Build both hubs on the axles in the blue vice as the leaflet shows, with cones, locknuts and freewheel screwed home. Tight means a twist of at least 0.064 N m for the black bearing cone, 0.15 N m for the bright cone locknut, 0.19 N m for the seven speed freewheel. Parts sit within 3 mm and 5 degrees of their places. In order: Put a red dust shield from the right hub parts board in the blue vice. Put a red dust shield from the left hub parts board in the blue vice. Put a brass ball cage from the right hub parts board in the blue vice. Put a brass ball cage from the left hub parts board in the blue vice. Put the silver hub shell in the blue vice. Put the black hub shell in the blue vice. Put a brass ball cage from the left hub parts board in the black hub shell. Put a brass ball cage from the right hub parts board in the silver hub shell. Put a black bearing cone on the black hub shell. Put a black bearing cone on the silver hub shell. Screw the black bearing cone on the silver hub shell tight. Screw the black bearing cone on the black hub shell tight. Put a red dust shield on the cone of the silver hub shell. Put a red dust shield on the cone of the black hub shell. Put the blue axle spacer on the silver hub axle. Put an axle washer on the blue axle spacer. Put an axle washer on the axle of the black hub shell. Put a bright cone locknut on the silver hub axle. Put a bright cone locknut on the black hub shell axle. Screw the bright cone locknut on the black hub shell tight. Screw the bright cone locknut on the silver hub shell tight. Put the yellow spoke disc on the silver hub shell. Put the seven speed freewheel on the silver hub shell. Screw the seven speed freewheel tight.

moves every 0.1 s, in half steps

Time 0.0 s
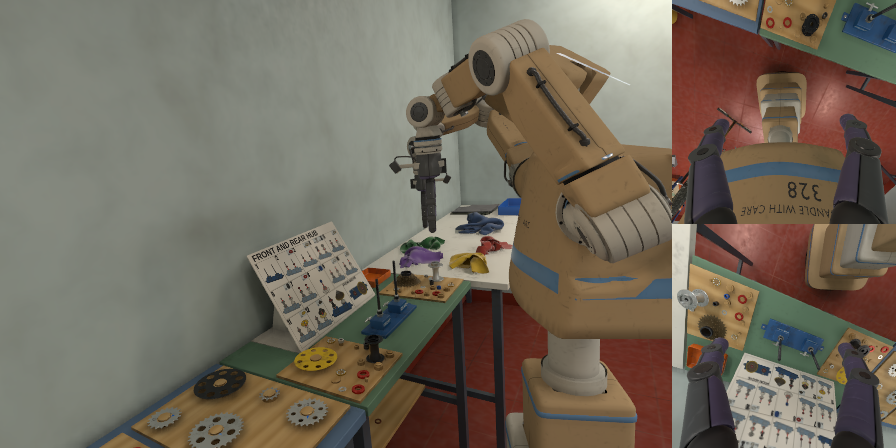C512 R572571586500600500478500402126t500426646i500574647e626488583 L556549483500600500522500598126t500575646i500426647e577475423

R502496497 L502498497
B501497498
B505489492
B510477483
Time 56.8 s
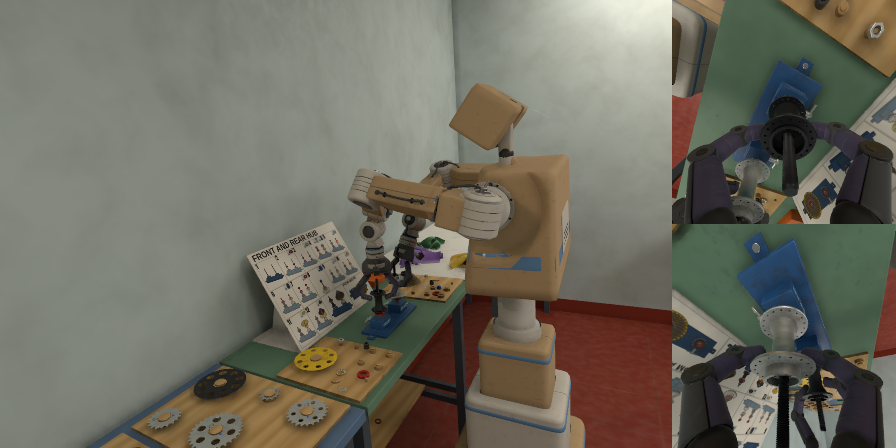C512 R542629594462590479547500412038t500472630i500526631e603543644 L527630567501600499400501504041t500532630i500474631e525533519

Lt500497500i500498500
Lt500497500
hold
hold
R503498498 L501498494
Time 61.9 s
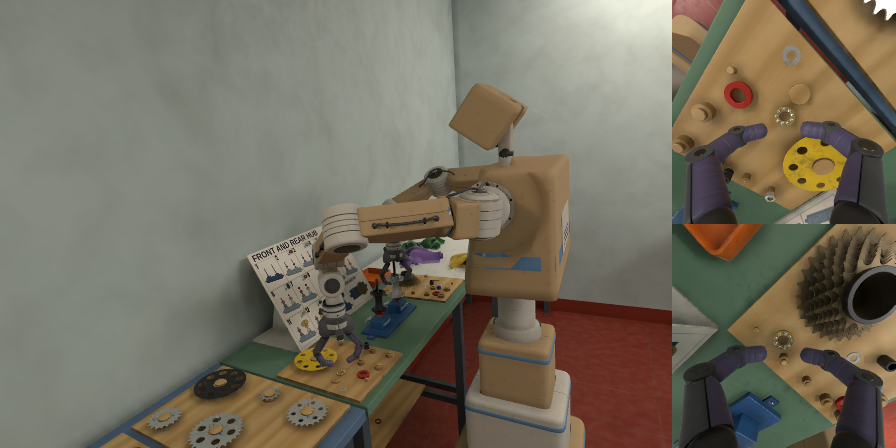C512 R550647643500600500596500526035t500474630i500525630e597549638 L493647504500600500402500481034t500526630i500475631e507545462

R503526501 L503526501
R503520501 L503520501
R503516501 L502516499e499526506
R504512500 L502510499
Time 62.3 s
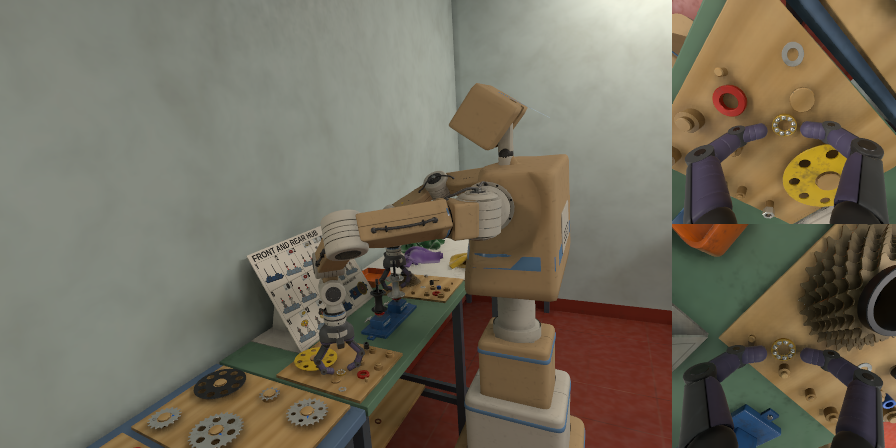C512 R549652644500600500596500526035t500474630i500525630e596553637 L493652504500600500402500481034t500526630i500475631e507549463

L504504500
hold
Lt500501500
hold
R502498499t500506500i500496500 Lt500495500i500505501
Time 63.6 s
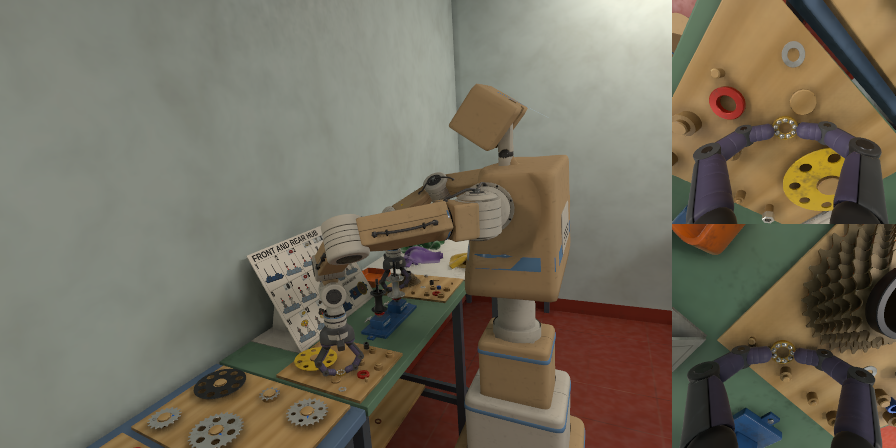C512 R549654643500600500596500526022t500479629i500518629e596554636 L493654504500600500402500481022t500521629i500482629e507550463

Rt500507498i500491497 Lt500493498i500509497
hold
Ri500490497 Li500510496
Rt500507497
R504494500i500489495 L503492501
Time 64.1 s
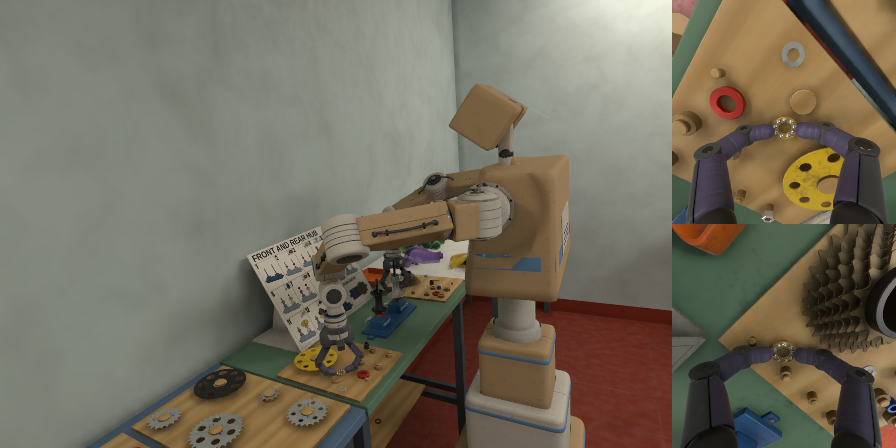C512 R549653643500600500596500526022t500480629i500518630e596554636 L493653504500600500402500481022t500521629i500482630e507550463

R504484500 L503484501
R503468498 L504466502
R505452497 L505448504
R504442488500508500500 L514436519500502500500
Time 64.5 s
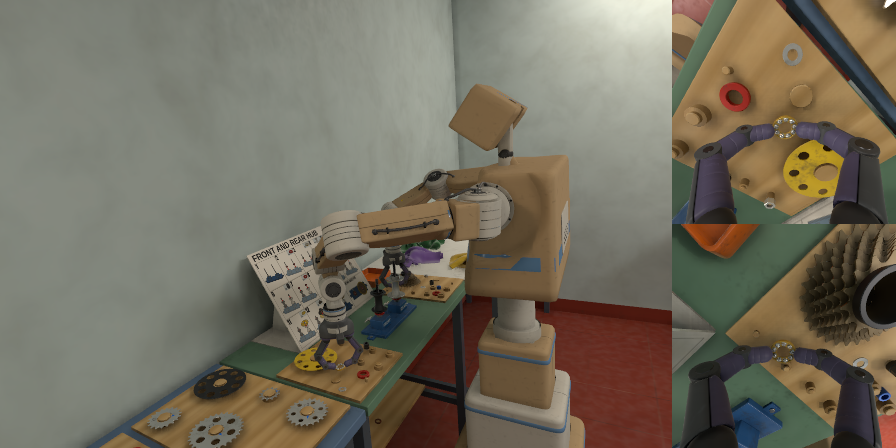C512 R549648643500600501596500527021t500480630i500518630e597549638 L493648504500600500402500481021t500521630i500482630e507547461

R504442476500520500500 L529432546500504500500
R501446464499530498500 L541432569500508500500
R502448458499536498500 L547434582499510498500t500492497i500511496
R501448452499538498500 L549436585499510498500
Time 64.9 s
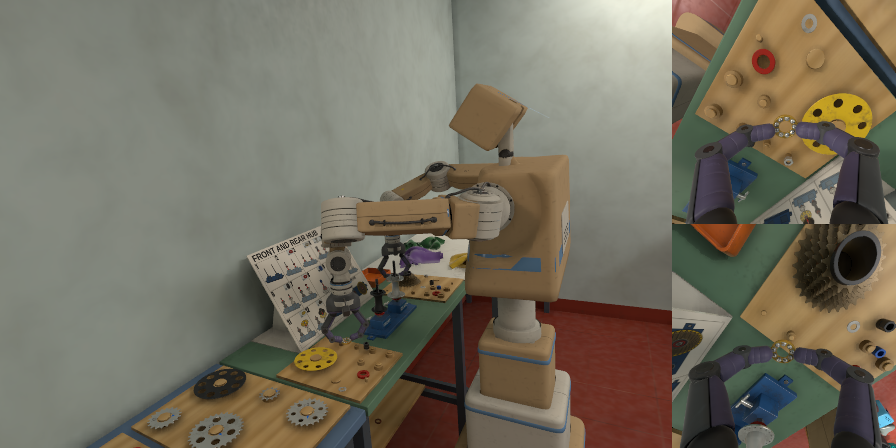C512 R549638638500600501599500511021t500480630i500518630e598543639 L499636514499600501401499485021t500520630i500483630e507540469

R501448452500540500500 L552436586499510498500e509452586
R501450452498540501500 L551438584500510500500e518442588
R501448450498540501500e492466484 L551434588500510500500
R502450451499538498500e487460475 L552434586500508500500e529454583
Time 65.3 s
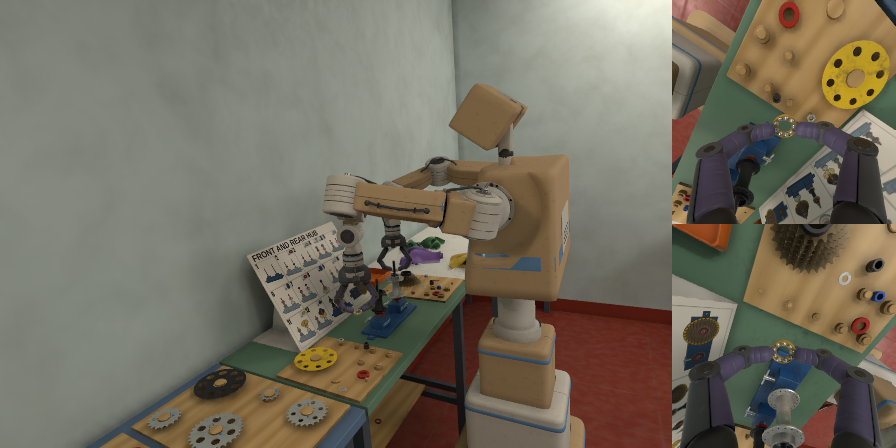C512 R548626627499600500598501479021t500480630i500518630e598537638 L510621535499600500400499493020t500520630i500483631e510530486

R500450451499538498500e486456471 L551436584500508500500e538450583
R500450451499540498500e488460470 L549436585500510500500e544452581
R500448451500540500500e490460469 L549436585500510500500e549460578
R500448451500540500500e490462469 L548440583502510499500e556460574
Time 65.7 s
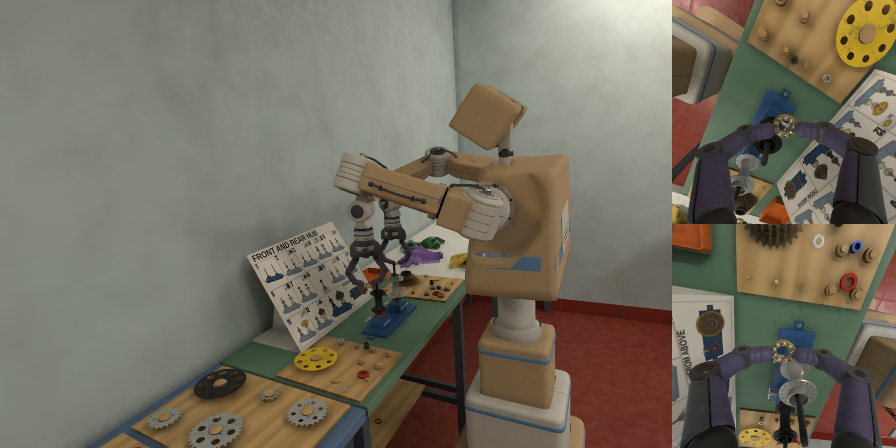C512 R547616617500600501588501453021t500480630i500518630e596528633 L520609553499600500400499499020t500520630i500483631e518520502

R501450450499540498500e491462468 L543454575502508499500e555468569
R500448451499540498500e492464465 L532476562502506499500
R500450451500538500500e494464464 L517504539
R499450449500538500500e495466463 L506516520
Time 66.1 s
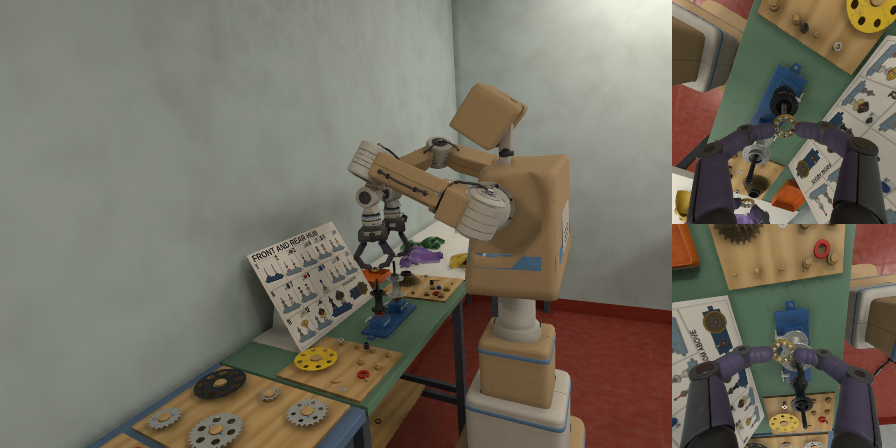C512 R547606607500600501572500431021t500480630i500518630e595520626 L526604566500600500400500503020t500520630i500483631e527516513

R497448447500540500500e496464460 L503512508500500500500
R496456453499538498500e494472461 L503506501
R496470460497532499500e491486468 L503500498
R492490469498522501500
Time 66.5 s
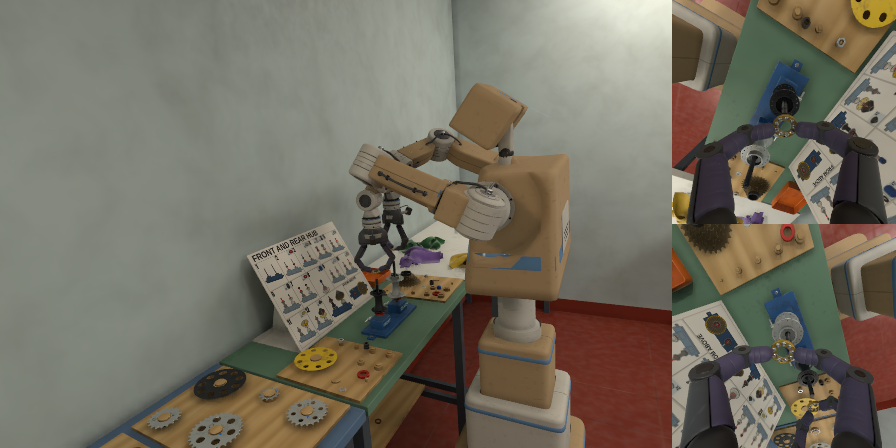C512 R546598598500600500551500414021t500480630i500518630e594513619 L526606567500600500400500503020t500520630i500483631e528518515

R489510479500510500500
R491518486
R496512493 L502498499
R498504497
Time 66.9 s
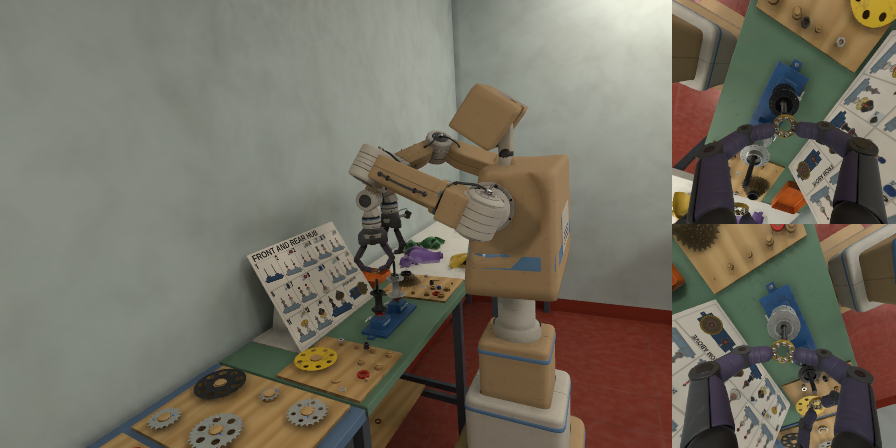C512 R544601595501600500547500412021t500480630i500518630e592516616 L526606567500600500400500503020t500520630i500483631e527518515

R502500499
hold
hold
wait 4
L502498496
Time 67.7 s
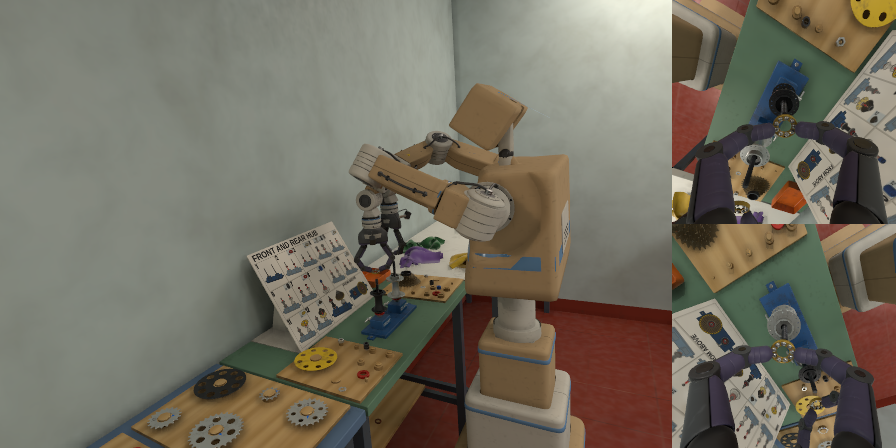C512 R544601594500600500547500412021t500480630i500518630e592516616 L526606567500600500400500503020t500520630i500483631e527518515

hold
hold
hold
R503506498 L503510498
R502518496 L505522497
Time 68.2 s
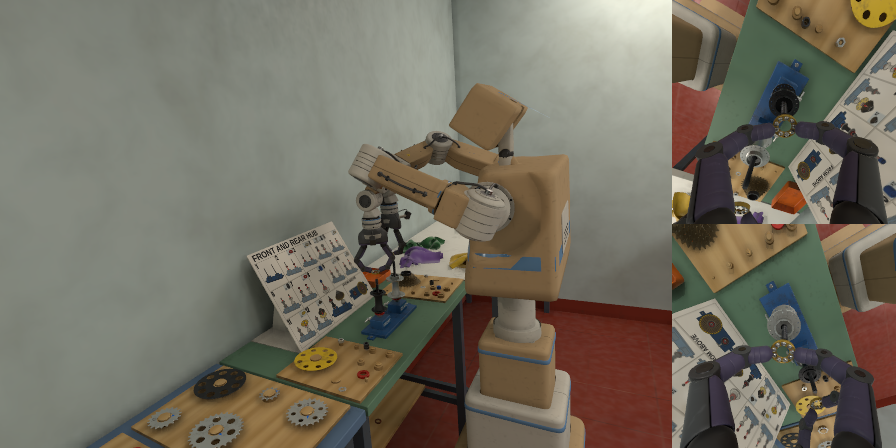C512 R544601594500600500547500412021t500480630i500518630e592516616 L526607567500600500400500503020t500520630i500483631e527518515

R502530496 L503534498
R503536498 L503542498
R504546500 L502548499
R503552501 L503550498
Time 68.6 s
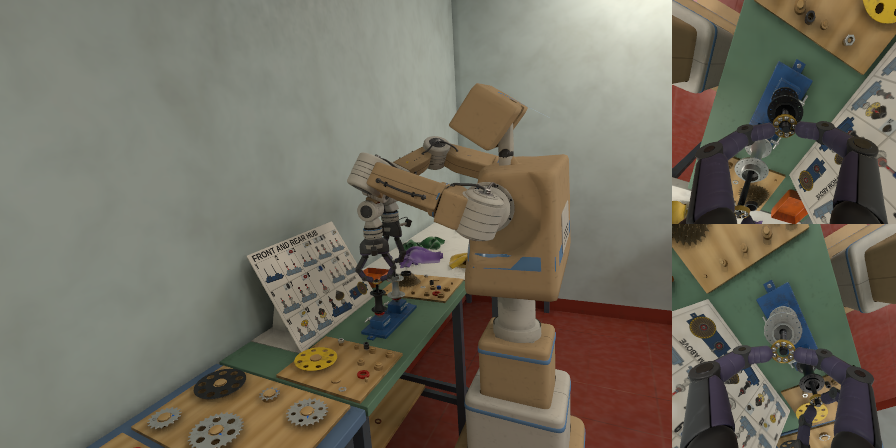C512 R544609594501600500547500412021t500480630i500518630e590521617 L526615567500600500400500503020t500520630i500483631e526524516

R502550499 L503538498
R503540498i500490496 L503524498
R503528498 L503512498
R503518498 L502506499
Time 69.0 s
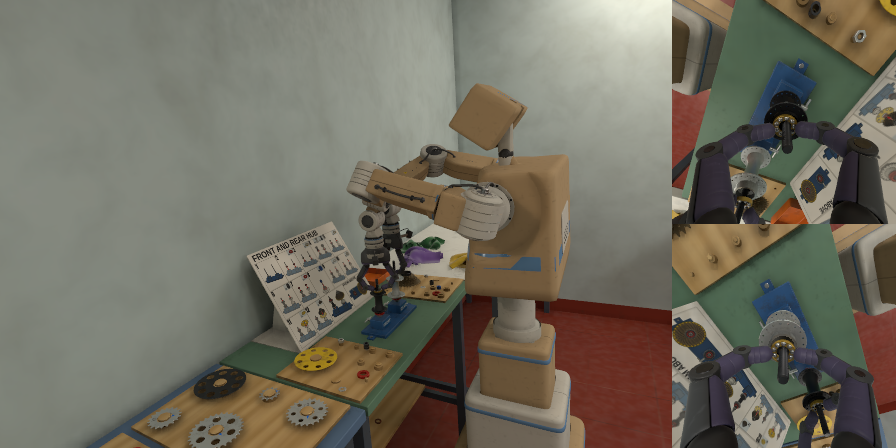C512 R544618594501600500547500412021t500480630i500518630e588527617 L527622567500600500400500503020t500520631i500483630e525528517

R502510499
R502504499
hold
hold
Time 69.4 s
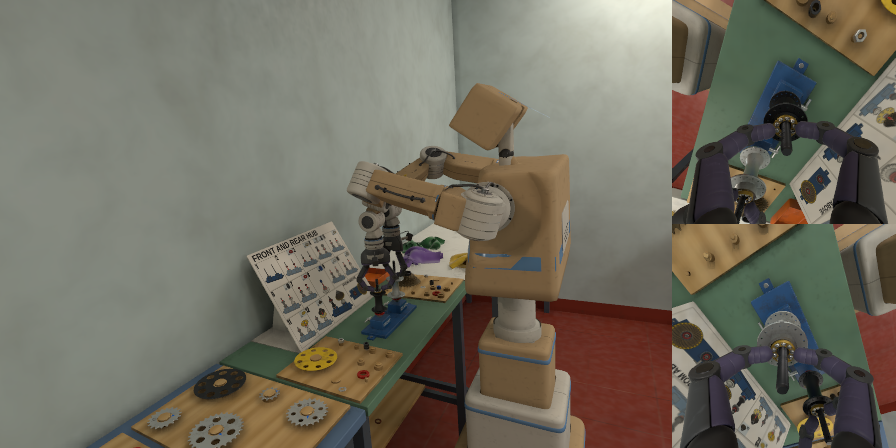C512 R544620594501600500547500412021t500480630i500518630e588528617 L526622567500600500400500503020t500520631i500483630e525528517

R503498501
hold
hold
hold
R503496501
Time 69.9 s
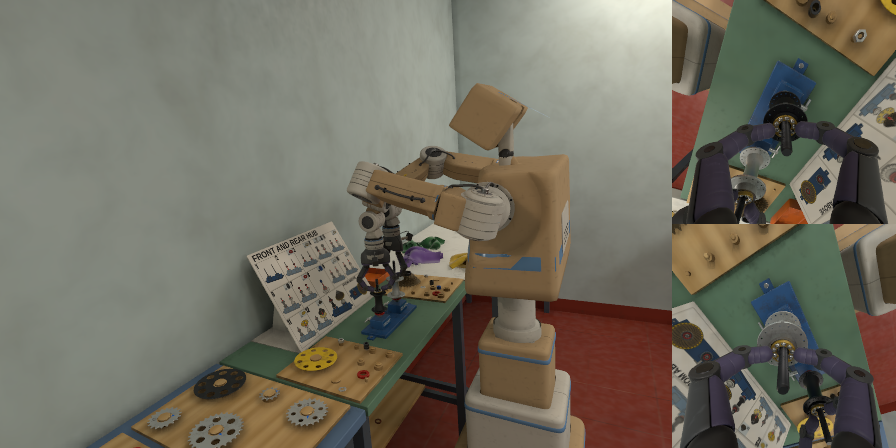C512 R544620594501600500547500412021t500480630i500518630e588528617 L526622567500600500400500503020t500520631i500483631e525528517

R503494501
R503496501
R502500499
hold
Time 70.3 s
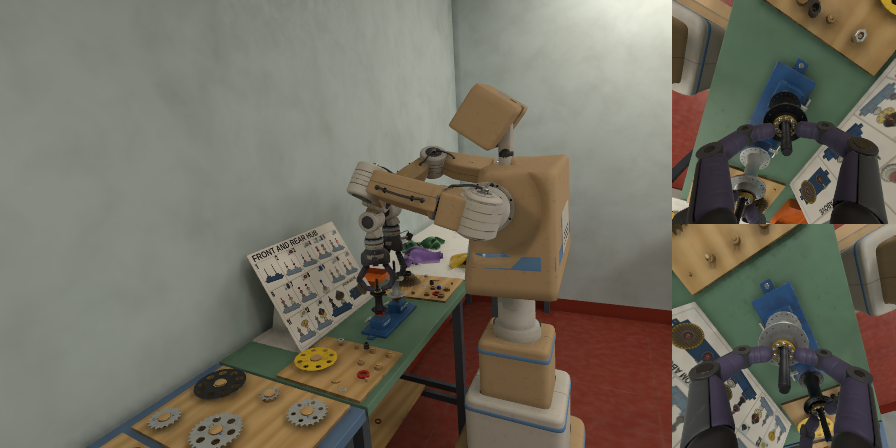C512 R544620594500600500547500412021t500480630i500518630e588528618 L526622567500600500400500503020t500520631i500483631e525528517

hold
hold
R504498500
hold
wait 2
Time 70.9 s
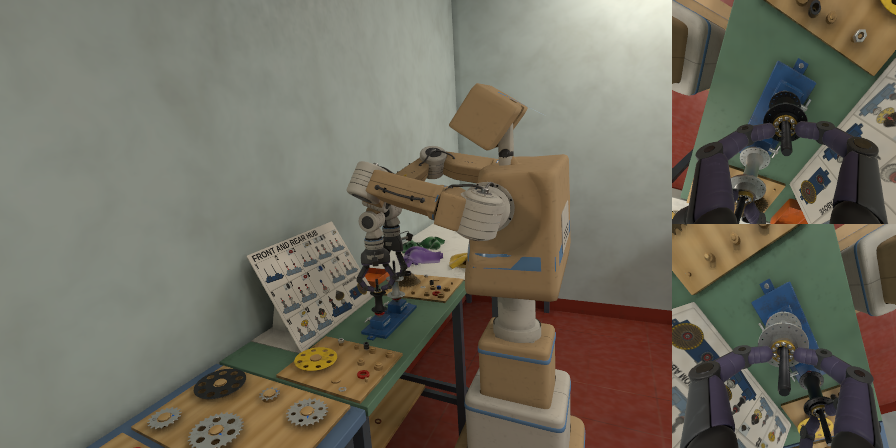C512 R544620594500600500547500412021t500480630i500518630e588528618 L526622567500600500400500503020t500520631i500483631e525528517

Rt500504498i500495498 Lt500496498i500506498
Rt500501500i500499500 Lt500501500i500501500
Rt500498500i500502500 Lt500502500i500498500
Rt500495500i500505500 Lt500505500i500495500
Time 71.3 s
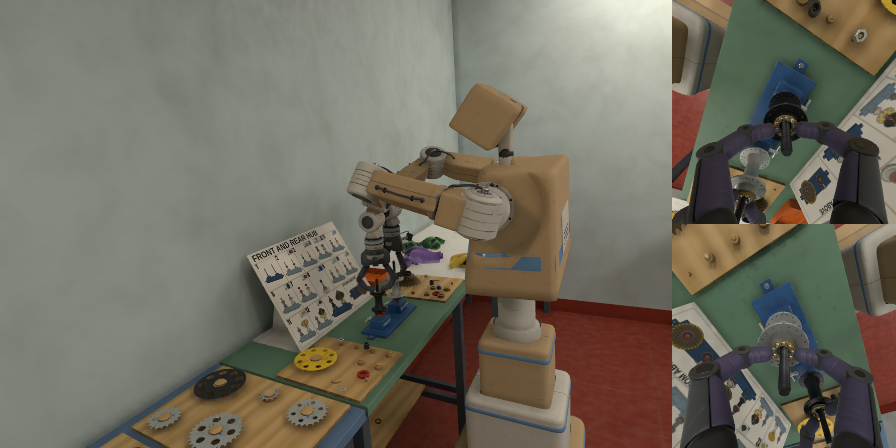C512 R544620594500600500547500412022t500479630i500518631e588528618 L526622567500600500400500503021t500521630i500483631e525528517

R502498499t500493501i500507500 Lt500507501i500492500
Rt500496500 Lt500507501i500493500
Rt500499500 Lt500505500
Lt500502500
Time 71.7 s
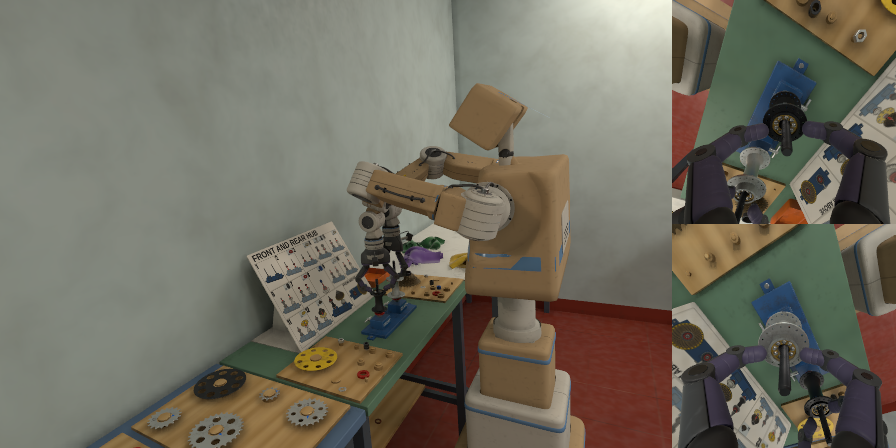C512 R544620594500600500547500412034t500474630i500525631e588528618 L526622567500600500400500503036t500528631i500476631e525528517

Rt500501500 Lt500498499
hold
R508494502 L502496492t500497500
R516490507 L502490480
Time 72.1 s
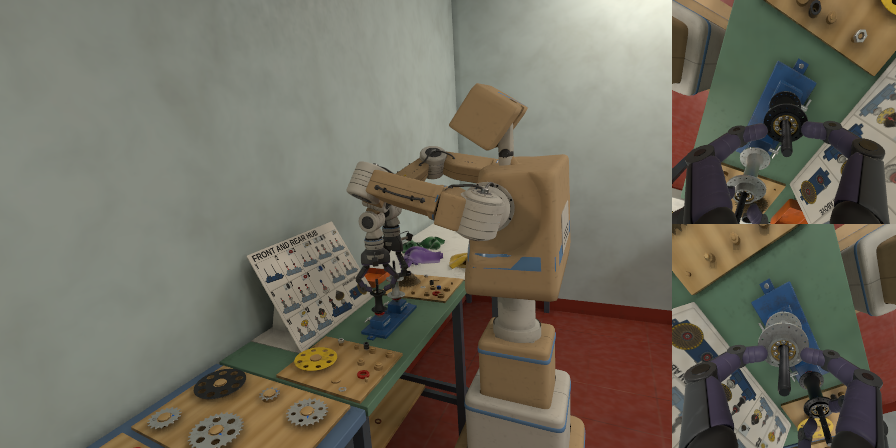C512 R544620595500600500547500412034t500474630i500525631e588528618 L526622566500600500400500503035t500526630i500475631e524528517

R530486514 L501484464i500502499
R545480523 L498480444500498500500t500497499i500506498
R558486539500498500500t500501499i500498499 L489492434500490500500t500500499i500502499
R561506559500492500500t500503499i500495498e542490563 L479518433500476500500t500497499i500505499
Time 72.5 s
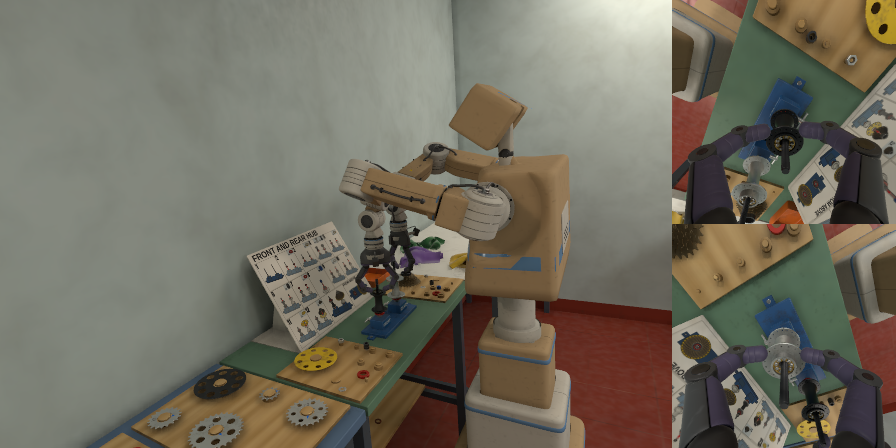C512 R552617600500600500548501412033t500475630i500525630e593525627 L525620556499600500400499501029t500524630i500478629e519526508

R560524573499488498500t500501500i500498500e544504567 L472538437499466498500t500501500i500500501
R560532580499486498500t500503499i500495499e546514566 L469546439499462498500t500497499i500505499
R561536582499484498500t500499500i500500501e549518563 L468548438500460500500t500499500i500501500
R558536581500486500500t500503499i500495499 L468548438500460500500t500496499i500505498
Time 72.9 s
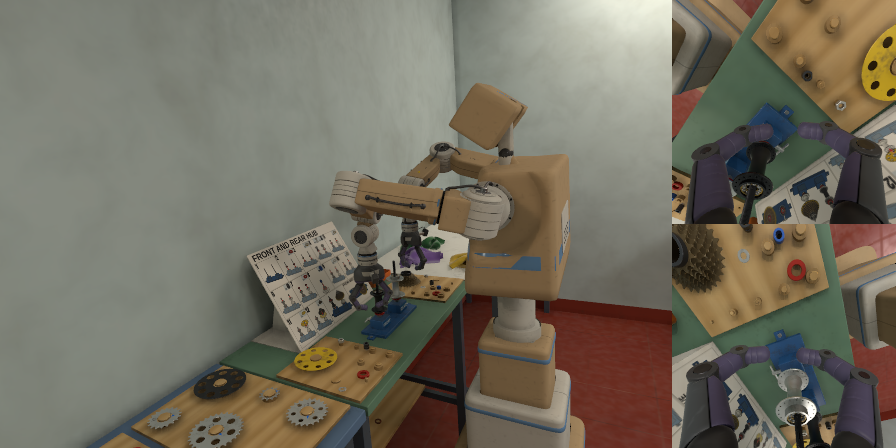C512 R564624616500600500556500417027t500477629i500521630e604526641 L519629544500600500403500475024t500522629i500481629e512532497

R558536581502486499500t500500501i500499500 L470544441500464500500t500499501i500498501e482532460
R556534578502486499500t500503499i500495498 L473540451498470501500t500500501e486524466
R557536580500486500500t500500501i500502501e559530548 L479534463500476500500
R556534578500486500500e563538548 L490528476500486500500i500498501
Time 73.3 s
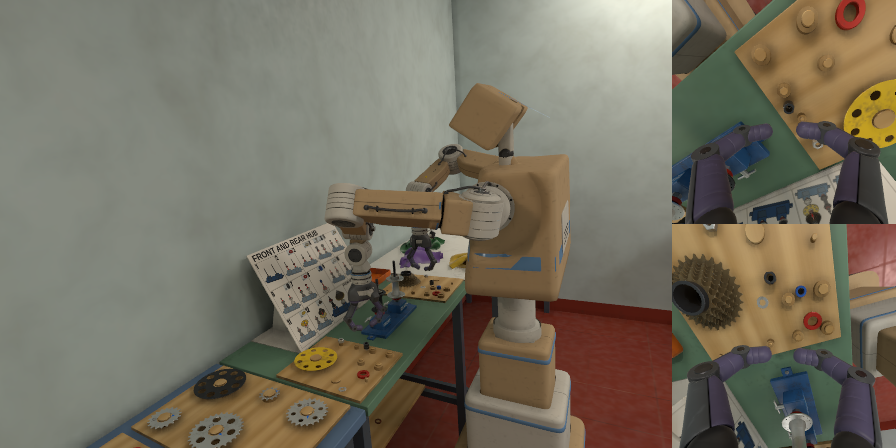C512 R575632632500600500564500423022t500479629i500518629e616531652 L513638533500600500411500454025t500521630i500480630e509538489

R553532573500486500500e563544543 L495520489501494502500
R548530564503488501500e554538532 L500512496
R534526547503492501500 L502504499
R518522524
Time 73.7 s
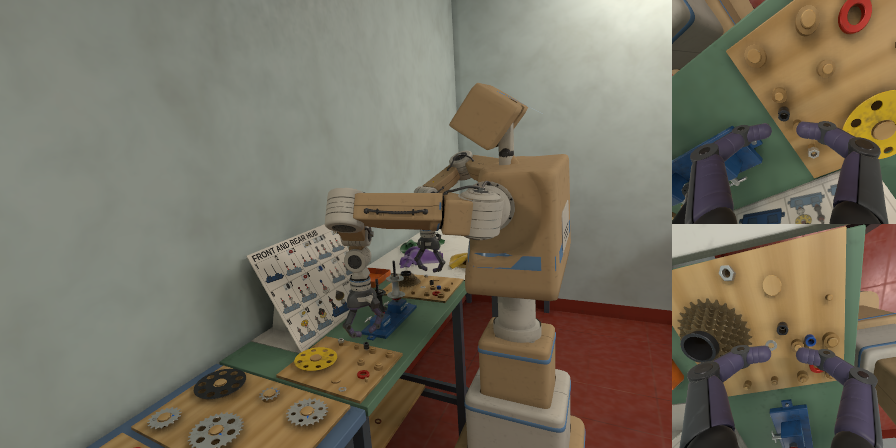C512 R585639646500600500571500429026t500478630i500521630e627538659 L512641532500600500413500451026t500521630i500479630e508540488

R508516509 L501498497
R503510501
R502504499500500500500
hold
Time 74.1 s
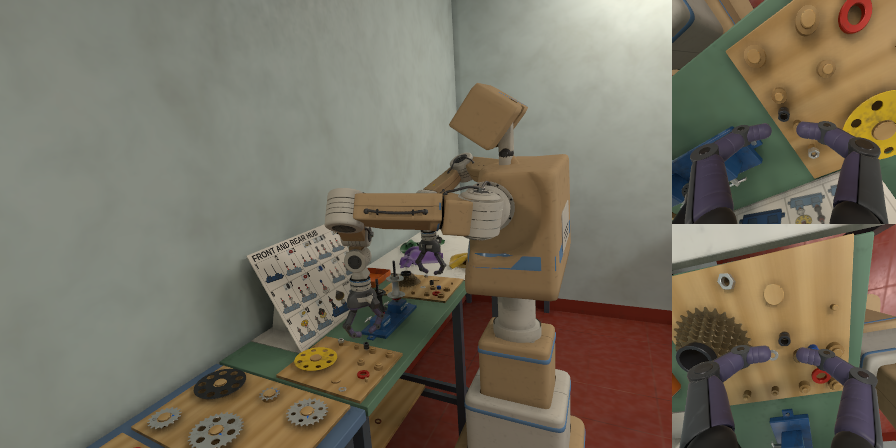C512 R585642647500600500571500429026t500478630i500521630e628540659 L512642532500600500412500452026t500521630i500479630e508540488

hold
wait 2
R501496497
R500496496
hold
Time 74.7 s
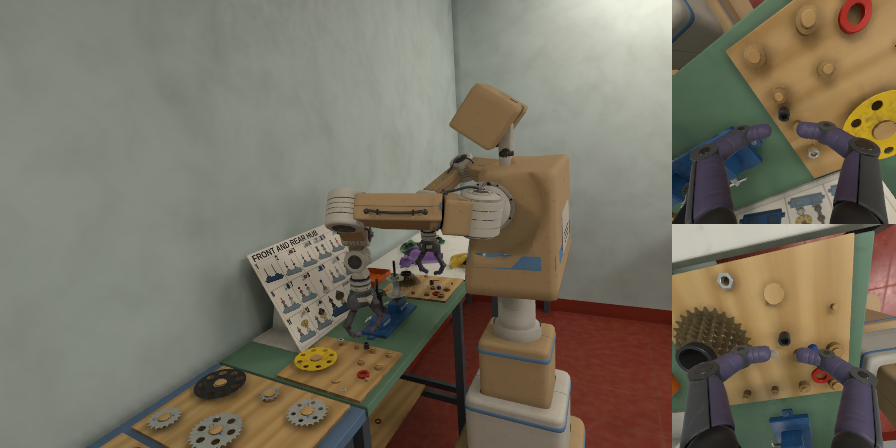C512 R585642647500600500571500429026t500478630i500521630e628540659 L512641532500600500412500452026t500521630i500479630e508540488

hold
R501496497
hold
R501498497 L502500499
R501508497 L502510499
R501520497 L502520499
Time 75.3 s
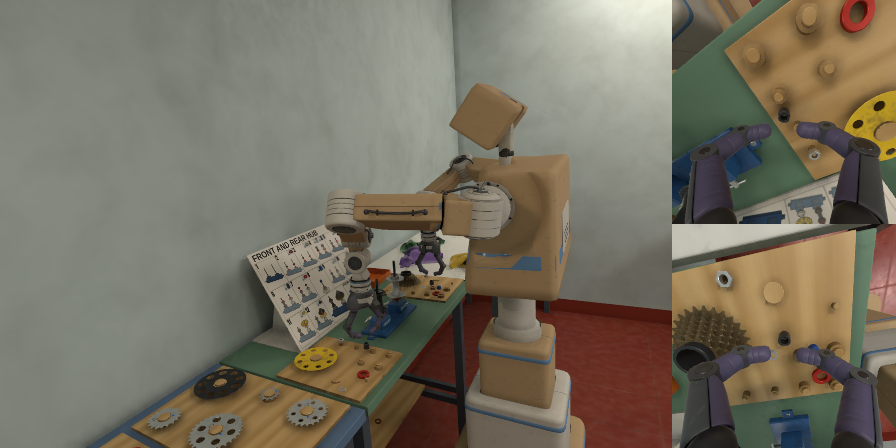C512 R585643647500600500571500429026t500478630i500521630e627540659 L512643532500600500412500452026t500521630i500479630e508541488

R501530497 L502530499
R501534497e492536498 L500534500
R501530497e494534499 L501530497
R502524496e492526498 L501522497
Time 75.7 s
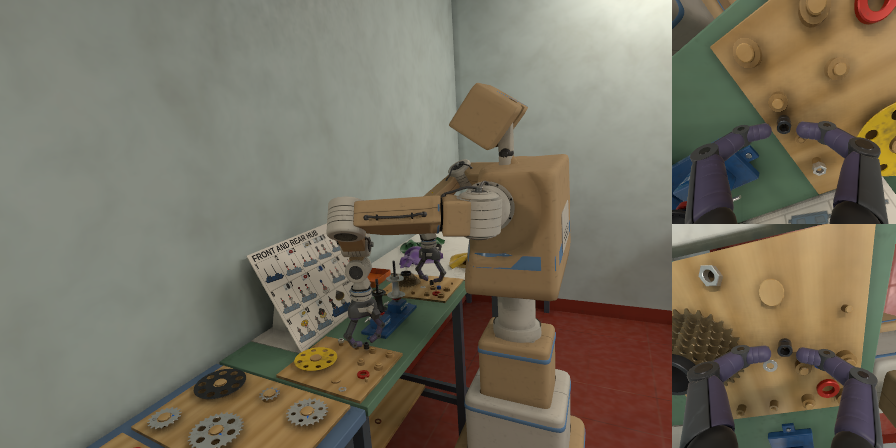C512 R585650647500600500571500429026t500478630i500521630e626546659 L512650533500600500412500452026t500521630i500479630e508545490

R502512496e496512498 L502514496
R501504497e496506498
R502500499e494506499 L501500497
L502500499
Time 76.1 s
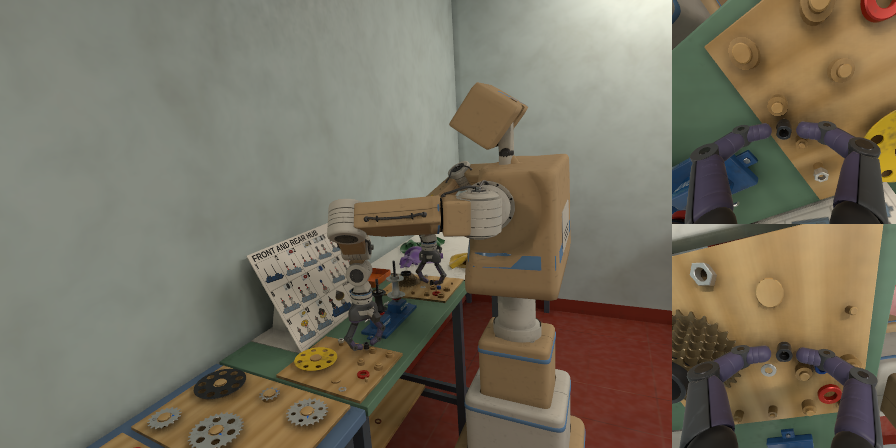C512 R585652647500600500571500429026t500478630i500521630e625548659 L512652532500600500412500452026t500521630i500479630e508547490

hold
hold
hold
Rt500505500i500495500 Lt500495500i500505500
R502498499 L499498498
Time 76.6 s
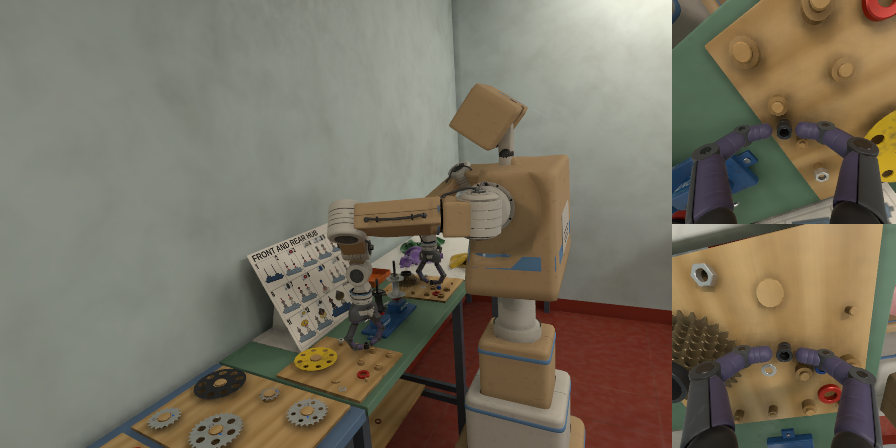C512 R585651647500600500571500429021t500481630i500518630e626548659 L512652533500600500412500452021t500519630i500481631e508547490

Rt500505500i500495500 Lt500495500i500505500
Rt500503500i500495500 Lt500497500i500505500
R502496499t500502500i500495500 Li500505500
Rt500498500i500499500 Lt500497500i500505500
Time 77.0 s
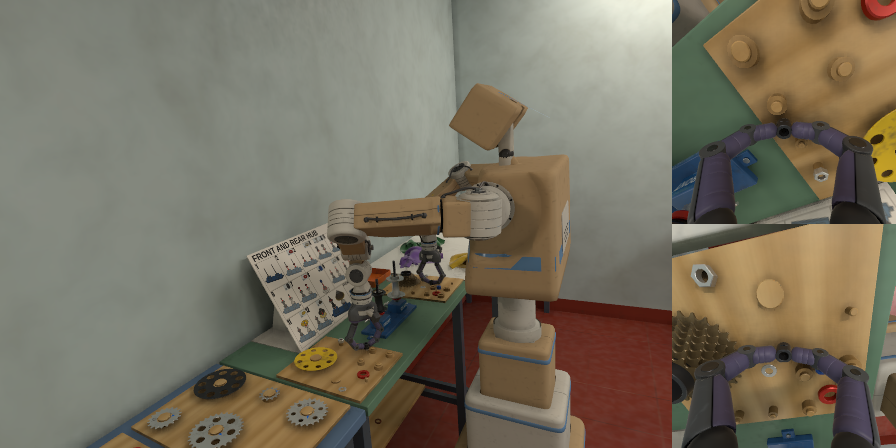C512 R585651647500600500571500429013t500484630i500514631e626548659 L512652533500600500412500452013t500515630i500486631e508547490

Rt500500499i500497498 Lt500500499i500502498
Rt500504497i500494496 Lt500498497i500505496
Rt500506496i500492495 Lt500496496i500509494
Lt500495497i500508496
